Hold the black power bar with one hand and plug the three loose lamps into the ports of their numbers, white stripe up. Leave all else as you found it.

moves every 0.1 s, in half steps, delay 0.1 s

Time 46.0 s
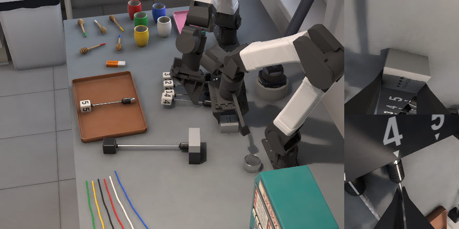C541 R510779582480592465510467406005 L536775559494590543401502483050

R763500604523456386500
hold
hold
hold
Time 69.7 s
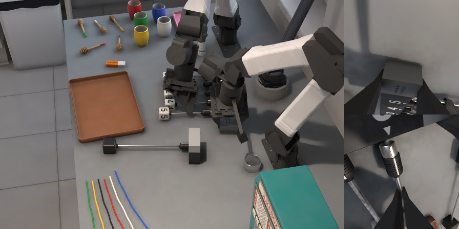C541 R505778568482591464505464407004 L536775554497588547401502490050

hold
R506476487489500503500 L550546438471498479500
R514476483486498498500 L551548436469498478500
R522476484487496496500
R526478485
R528482490490498497500 L547546435469496480500
R530484497492498498500 L540546437470496482500
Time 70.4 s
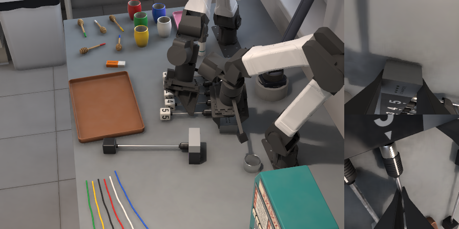C541 R507778568483591463506464407004 L536775554497588547401502490050

R539486502496496492500 L532544437469494486500
R549488505497494489500 L522542436469492491500
R551488505498492487500 L521542438469490491500
hold
R549488505
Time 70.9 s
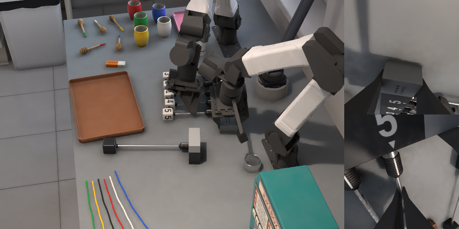C541 R508779568484592463506464407004 L536774554496588547401501490050

hold
R553490506498492485500 L522542436
R568502517504490472500 L509544436468486494500
R593512531513486458500 L495544436468482501500
R628514548518480443500 L477540432468476509500
R665512563522474429500 L459538431466472517500
R691508572522470421500 L441536427465466525500
R717504577525464413500 L423532424463462532500
R738500584530458403500 L405526422462456541500
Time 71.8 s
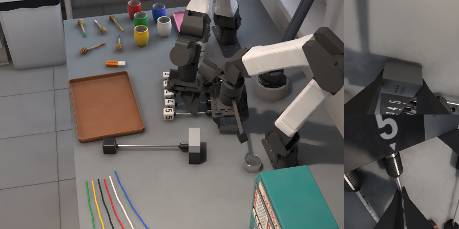C541 R509779570486593465505466406005 L535775554496589546401501489050

R757502590534452391500 L391522420461452546500
R765508590531448386500 L387520419462452549500
R766514588526446382500
R763506590524456388500 L389520420462452549500
R762498595526466395500
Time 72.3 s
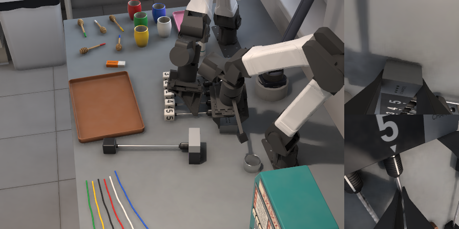C541 R510780570489593465507466406005 L535775553495589546401500489050

R762500606540474397500
R764504615557474396500
R760500607558464392500
R760494599551454388500
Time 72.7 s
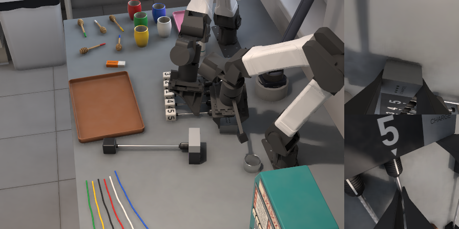C541 R511780570489593464505464407005 L535775553495589546401500489050

R756488592539456388500
R754482587525462393500
R752482586520464393500
hold
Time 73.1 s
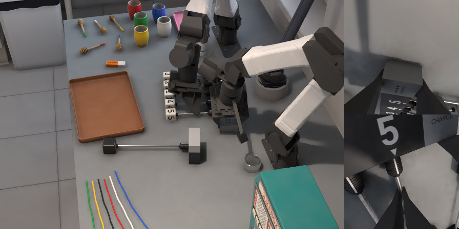C541 R511779570491594468506468405004 L535775553495589546401500489050

hold
R721490570519470410500 L424532422460462534500
R690498555517474426500 L457544424461470519500
R657502542513480439500 L486548429462478507500
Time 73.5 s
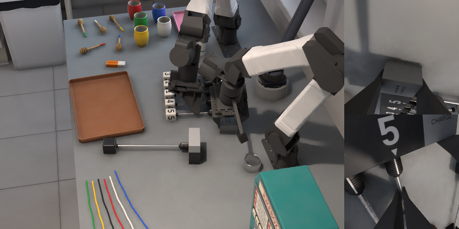C541 R511779570490593465506465407005 L535775554495589546401501489050

R620504531508486454500 L514550435466486494500
R582504519505492470500 L540550439470492482500
R546500508501498484500 L563550440473498473500
R506496500497504497500 L575548441473500466500
R473492494495512511500 L582546444473502465500
R447488488492516519500 L583546442473504465500
R429484485490520526500 L580546443473504465500
R428484484489520528500 L579546441
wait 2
R467480486490512518500 L550522461482502478500
R495476488491506510512 L524502478492502491516
R502474488491504508500 L509492490497502497500
R505472489492502506505 L497484503501502503507
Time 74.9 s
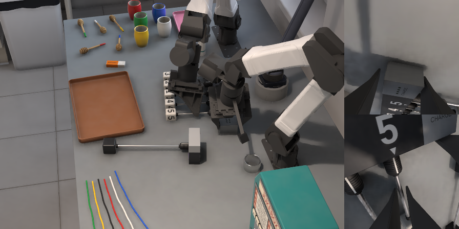C541 R508779568486591462503462408017 L538775554499589546401504490066

R507462498495502503500 L488474513506502508500
R504452508499502502506 L485464514506502508504
R500436519501502503500 L484442510
R492420531505500506513 L482424503506502506503
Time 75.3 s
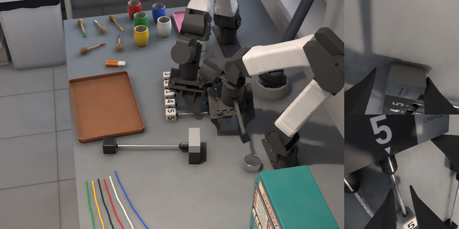C541 R509777568486591461504461408024 L537774554498589546400503491072

R481402540506498508500 L476410489504502501500
R468386551510496514518 L470406476501502496500
R452380567519494519500 L461404465
R439386584529492521514 L457410462
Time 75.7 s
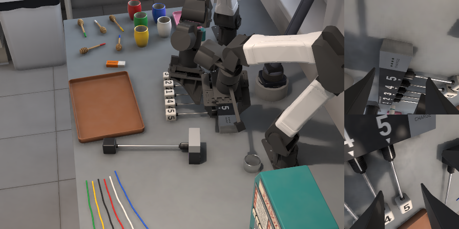C541 R508766571484591463505463407055 L531761553493587549401499488075

R436412591538490520500 L468428463
R441442595545488516505 L482446469
R456462587545490512500 L500466479
R469476574539490508500
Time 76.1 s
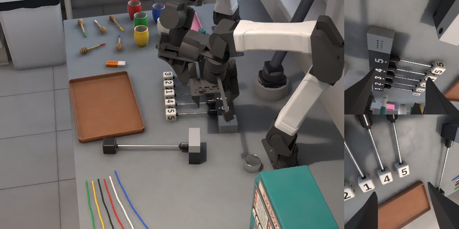C541 R498753579477593472510473404074 L523750549493588548401499488075

R483490555
hold
hold
L500492500
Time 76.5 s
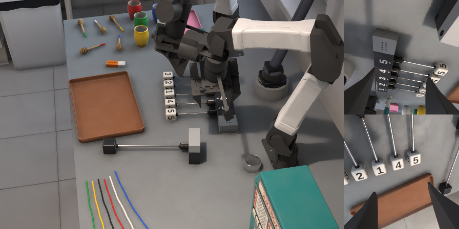C541 R496750585475595481514483402074 L524750547497588547400502490075

hold
hold
L497492501
hold
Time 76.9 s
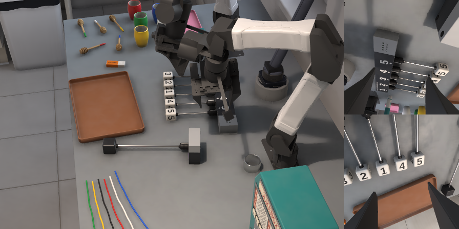C541 R497750586476595482514485402074 L524750547498588547400502490075

hold
hold
hold
hold
